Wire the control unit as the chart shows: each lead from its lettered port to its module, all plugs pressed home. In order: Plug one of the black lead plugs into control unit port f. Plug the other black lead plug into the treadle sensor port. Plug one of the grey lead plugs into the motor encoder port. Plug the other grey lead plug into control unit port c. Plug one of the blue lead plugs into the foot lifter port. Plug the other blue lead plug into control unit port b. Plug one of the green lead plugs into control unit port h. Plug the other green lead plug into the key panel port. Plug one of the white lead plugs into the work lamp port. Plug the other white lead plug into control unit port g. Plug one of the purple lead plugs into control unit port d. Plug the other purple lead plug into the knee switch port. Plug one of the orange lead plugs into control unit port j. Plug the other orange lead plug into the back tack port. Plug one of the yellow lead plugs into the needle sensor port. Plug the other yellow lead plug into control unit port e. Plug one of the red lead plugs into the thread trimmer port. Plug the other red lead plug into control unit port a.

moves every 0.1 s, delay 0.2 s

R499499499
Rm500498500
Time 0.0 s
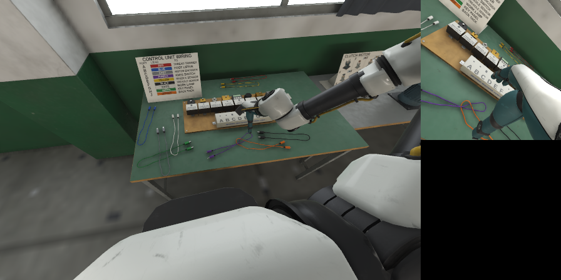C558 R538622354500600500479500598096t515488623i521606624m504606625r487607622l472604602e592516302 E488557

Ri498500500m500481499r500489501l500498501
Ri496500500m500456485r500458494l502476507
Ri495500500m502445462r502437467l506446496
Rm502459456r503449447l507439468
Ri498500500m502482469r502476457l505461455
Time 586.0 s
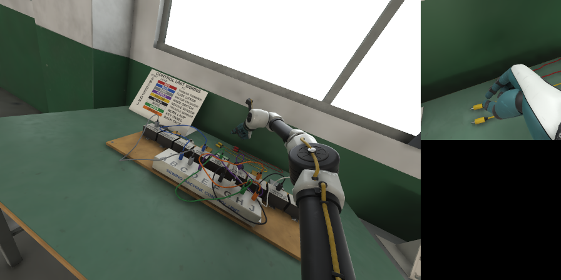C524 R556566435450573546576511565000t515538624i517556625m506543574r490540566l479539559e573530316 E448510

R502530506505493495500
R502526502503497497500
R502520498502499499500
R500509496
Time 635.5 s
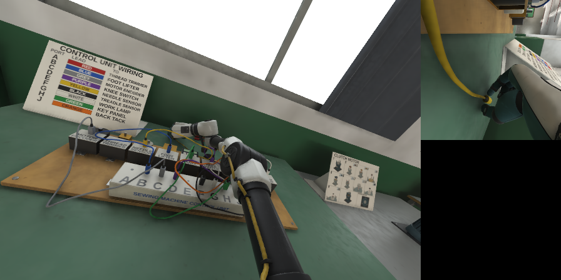C524 R479590421464566566412500453006t515532625i515563626m507544574r490540566l479539560e538544326 E448510

Rt501503499i501495498
Rt501508497i502489496m500500498r500500499l500500499
R501500497t502514494i503484493m500500497r500500497l500500497
Rt502516494i503482493m500500497l501500497
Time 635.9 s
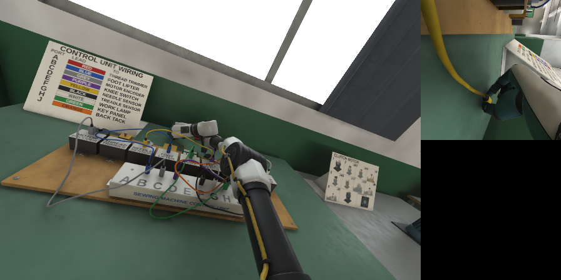C524 R479589421464566566412500453003t515534625i515560626m507544574r490540566l479539559e538544326 E448510

Rt501515495m500500497r500500497
Rm500500497r500500497l501501497
Rm500500497
Rm500500497r500500497l500500498
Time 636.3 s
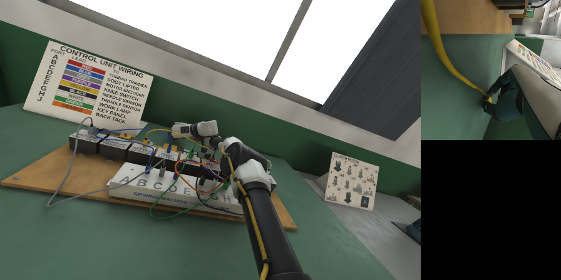C524 R479590421464565566412500452001t515536624i516560625m507544571r490540562l479539557e538544326 E448510

R502499497m500500497r500500497l500500498
R502498497
R501497497m500500497r499501498l500501498
R501496497
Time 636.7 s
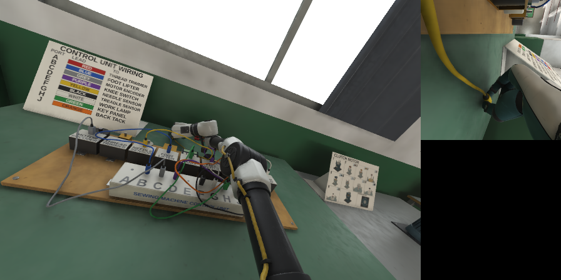C524 R479589421464566566412500453001t515536624i516560625m507544567r491540559l479540553e538544326 E448510

R501491496t501512496i503485495m500500497r500501498
R502483494498500500500t500507498i501490497m500501498r500501499l500501499
R504474490495500500500t500506499i501492498
R507471484490501499500r499502500
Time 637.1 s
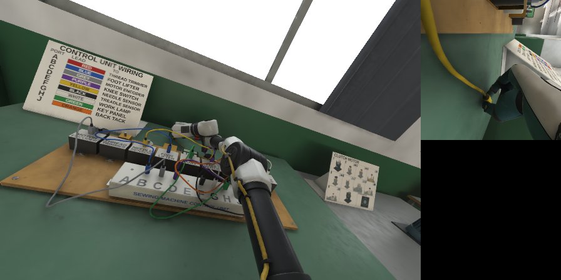C524 R480588420464566566412500453002t515536624i516560626m507544564r490541557l479541552e539542325 E448510

R511471479485502498500t500507498m500500501
R514475475482503496500r500501500
R515479474482503496500t501509497i502490497
R515481473482503495500t501510497i502488496
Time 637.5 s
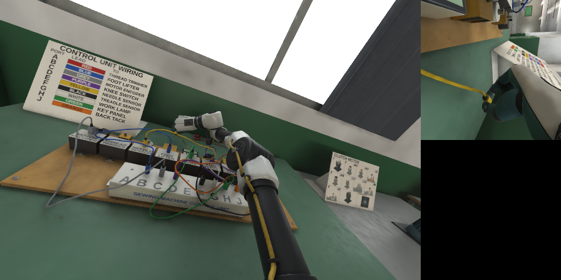C524 R483578415466576556411494455003t515535624i516560626m507545563r490543557l478541551e542537325 E448510

R516481473481503495500t501512496i502486495m500500499r500500499
R516479472481504494500t501513496i502485495
R516473470481504494500t501515495i503484494
R515465468482504494500i503483494
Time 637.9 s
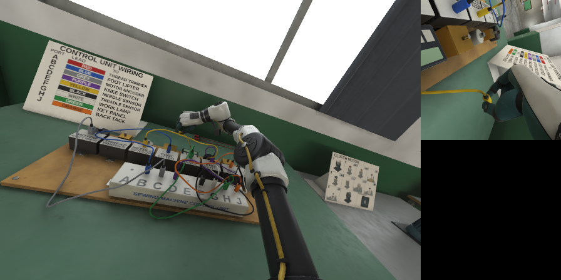C524 R489571405474590536409489461002t515535624i516559626m507545563r490543556l478541551e545533323 E448510

R514460466483504494500
R512458464482503494500
R511461463482503494500
R510469464482504493500
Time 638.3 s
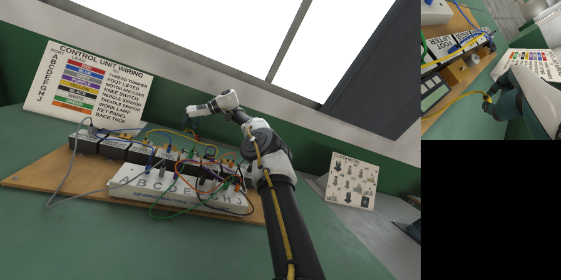C524 R495558392483597514406488469002t515535624i516559626m507545563r490543556l478541551e546527321 E448510

R511477466482505493500
R511485469482506493500t501514495i502485494
R510492471482506493500t501509497i502490496
R509497472483506493500t500506498i501493498
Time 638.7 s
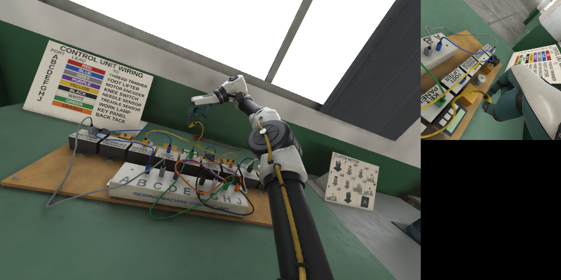C524 R499547379491599490403489478002t515535624i516559626m507545563r490543556l478541551e548521319 E448510

R508501472483506492500
R508505471484505491500m500500501
R507508470484505490500
R506511469484505490500t501507498r500500501
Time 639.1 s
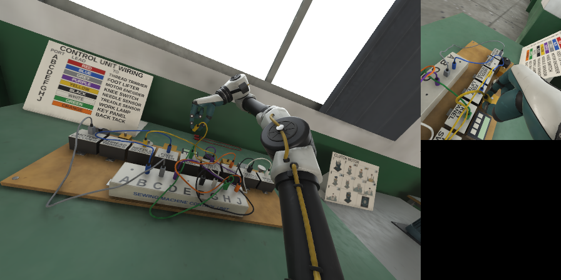C524 R503546367500594467401495488003t515535624i516560626m507545563r490543556l478541551e554518316 E448510

R505515467485504489500
R504520465486503489500
R503523466487502489500
R502524471490501491500t501508498i502490497r500500499
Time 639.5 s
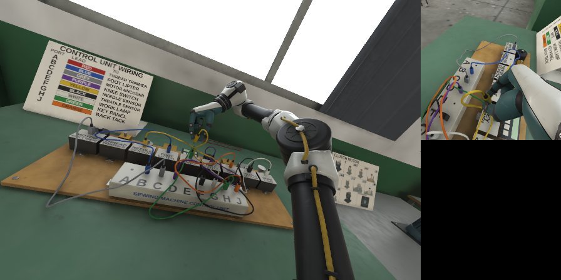C524 R505552354510584447401508494003t515535624i516560626m507545564r490543557l478541551e562516314 E448510

R501524478494501494500t501510497i502488496m500500499
R501521486497500497500t501512496i502486495
R501514493499500499500t500507498i501491497
R500506497
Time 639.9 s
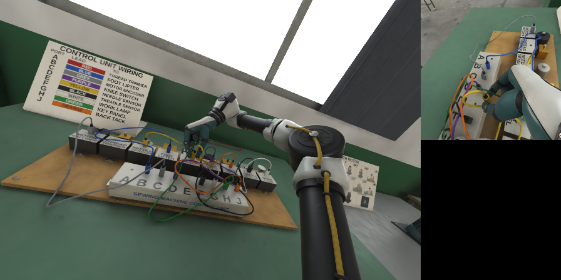C524 R506562344518575437402518494002t515535624i516559626m507545563r490542556l478541551e567519314 E448510

Rm499500501
R500498498
hold
hold
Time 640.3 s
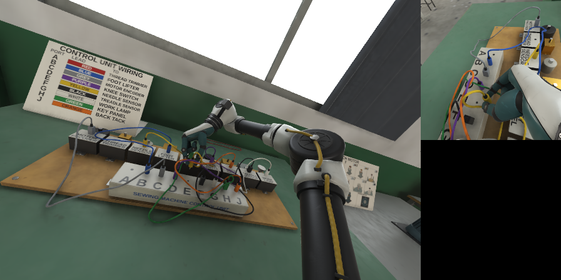C524 R506565343518575436402519494003t515535624i516559626m506545563r490542556l478541551e568519314 E448510

hold
R500499499
R500499500
hold
hold
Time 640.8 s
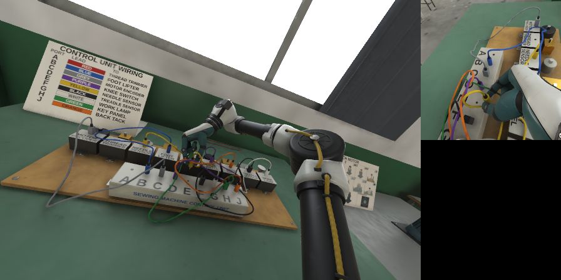C524 R506565343518575436402518494003t515535624i516559626m506545564r490542556l478541551e568520314 E448510

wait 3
R502500493498500501500
R503501487497500501500
R504502483496500502500
R504502483497500502500
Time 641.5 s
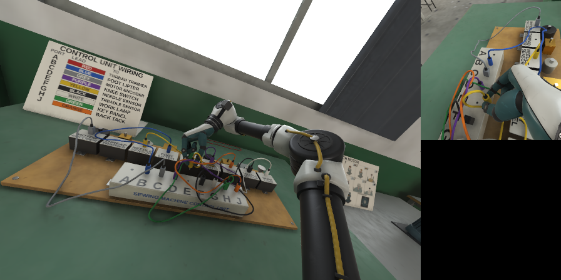C524 R507566341518574435402518493003t515535624i516559626m506545564r490542556l478541551e570520314 E448510

R504503485497500502500
R503502488
R502502493498500500500
R501502495499500500500
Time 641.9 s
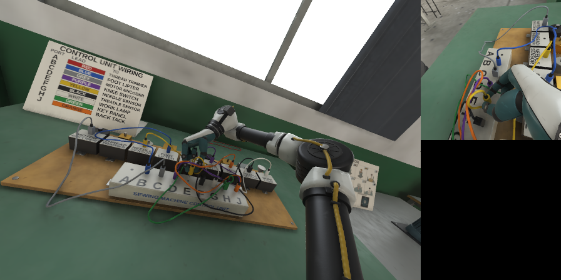C524 R508567336516572432401515493003t515535624i516559626m506545564r490542556l478541551e575524313 E448510

R501503497
R501502498
R500501498
R500501498
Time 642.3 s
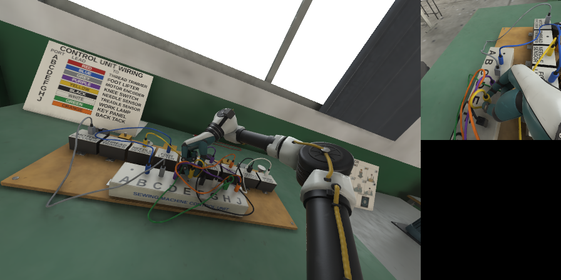C524 R508569335516571431401515493003t515535624i516559626m506545564r490542556l478541551e576525313 E448510

hold
R501500499
hold
hold
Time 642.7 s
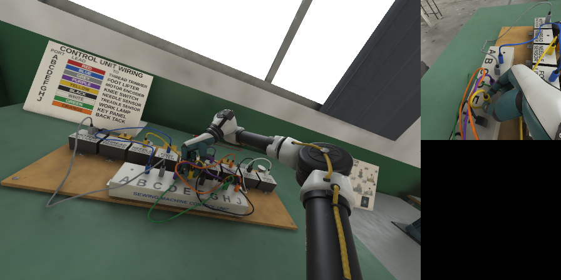C524 R508569335516571431401515493003t515535624i516559626m506545564r490542556l478541551e576525313 E448510

R500499498t501509498i502490497
Rt501511497i502488496
Rt501512496i502487495m500500499
Rt501514495i502485494
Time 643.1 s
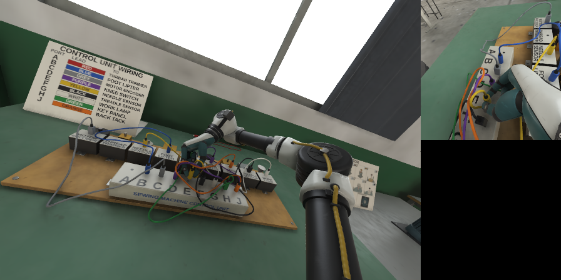C524 R508570335516571431401515493002t515535624i516559626m506545564r490542556l478541551e576525313 E448510

Rt501510497i502488496
Rt500507498i501491498
hold
Rm500500501
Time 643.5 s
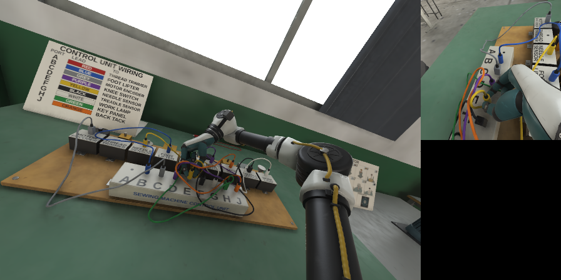C524 R508570335516571431401515493002t515535624i516560626m506545563r490542556l478541551e576525313 E448510

R501501498
R501502497
R501503497t501508498i502489497
Rt501510497i502488496
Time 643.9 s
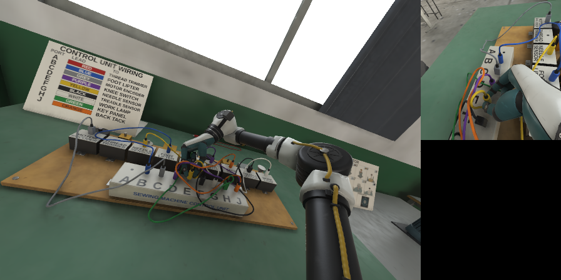C524 R508570335516571431401514493002t515535624i515560626m506545564r490542556l478541551e576526313 E448510

R501502498t501512496i502486495m500500499
R501502498t501514496i502485495
Rt502516495i503484494
R501502498t501517494i503482493
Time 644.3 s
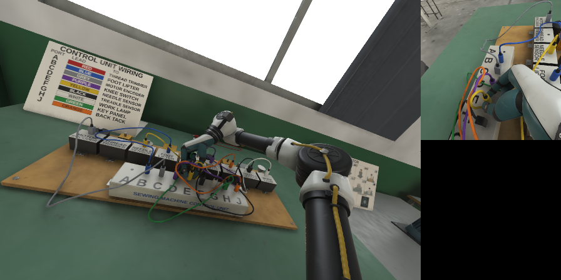C524 R508571335516571431401514493002t515535624i516559626m506545563r490542556l478541551e577526314 E448510

hold
hold
Rt502517494
Rt502516494
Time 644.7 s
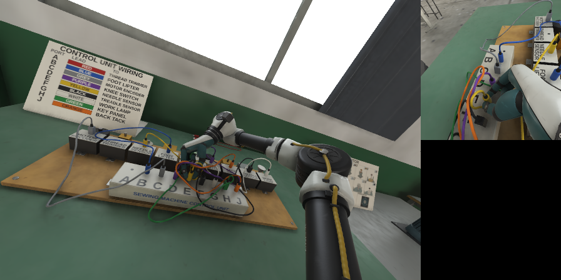C524 R508571335516571431401514493002t515535624i516559626m506545563r490542556l478541551e577526314 E448510

Rt501511496i502488495m500500502r500500502l500500501
R501499499t501501499i501498498m500499505r500498506l500499503
R501498498t500494500i499506499m500497508r500498505l501498507
Rt500493501i499506500m500499508r500498507l500499504
R500497498t500493501i499506501
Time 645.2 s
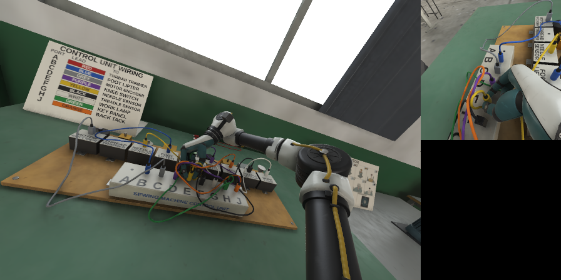C524 R508571335516571431401515493003t515534624i516560625m506544566r490541560l478541553e577526314 E448510

R500496499500500501500t500497500i500503500m500501503r500500503l500500502
R501492498498500506500t500499500i500501500m500500502r500500502
R502488498497500511500i500499500
R503485497497500514500m500500501l500500501
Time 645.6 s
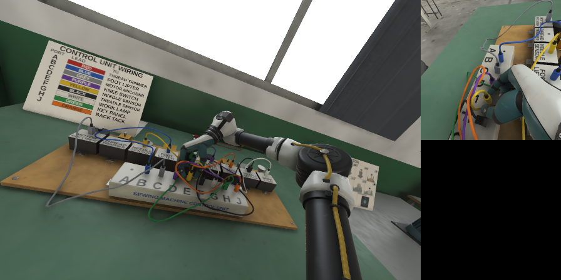C524 R508571335515571431401514492012t515528624i515566625m506543573r490540565l478540557e577527313 E448510

R503484497497500514500l500500501
R502489497498500509500
hold
R500498498
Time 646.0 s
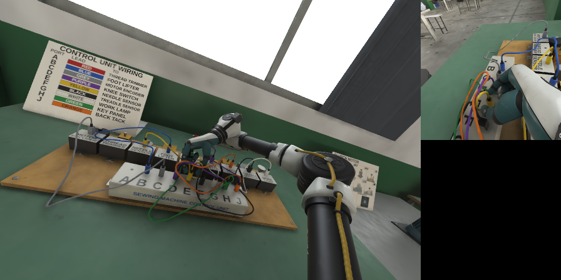C524 R508565334502570428400495492012t515528625i515566626m506543574r490540566l478540559e582532313 E448510

hold
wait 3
R499499499t500506500i500494500
R498501500
R497502500i500494500
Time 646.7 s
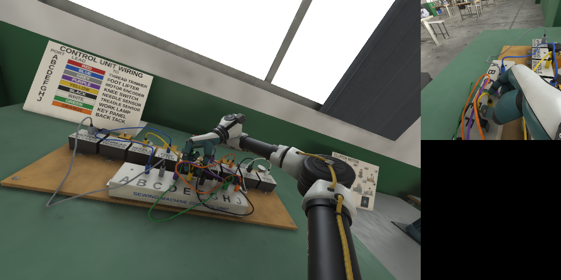C524 R508565334501570428400494492011t515528625i515566626m506543574r490540566l478540559e582531313 E448510

R498501499t500505500i501494500
Rt500505500i501494500
Rt500499500i501493500
R501499498t500502499
